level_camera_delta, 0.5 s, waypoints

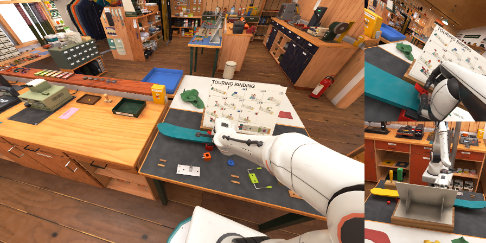R 193 609 505, 0 96 29, 32 -28 91, 6, tips 24 46 155, 26 84 157, 9 64 89, -14 61 80, -31 60 72. Base. Camera 700, 0 70 71, 100 0 0

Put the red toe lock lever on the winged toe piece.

R500505500499496500494t501509495i500493497m500500501r500500500l501500500 B500500500
